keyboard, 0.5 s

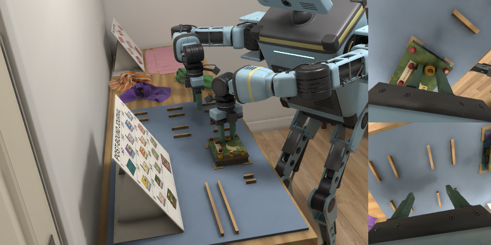R -6 658 1500, 0 100 0, 14 0 -99, 80. L 92 713 1291, 0 100 -1, 88 0 47, 33. Base. Camera 763, -4 44 90, 100 9 0

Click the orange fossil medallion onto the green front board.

L> d16 r30 s2 z40
